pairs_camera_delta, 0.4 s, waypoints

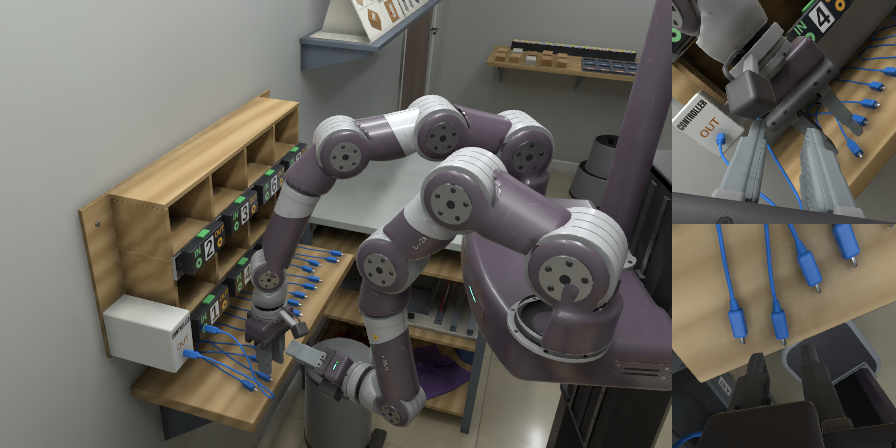R -132 280 1231, -3 87 48, 55 -39 74, 29. L -69 240 1126, -80 -24 55, 37 52 77, 30. Base. Camera 902, 3 -87 -48

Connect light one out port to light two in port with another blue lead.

R: position x=-1 y=+37 z=+20 rotation rx=+0.0 ry=+0.4 rz=+0.1 grip=-8 | L: position x=+0 y=+0 z=+0
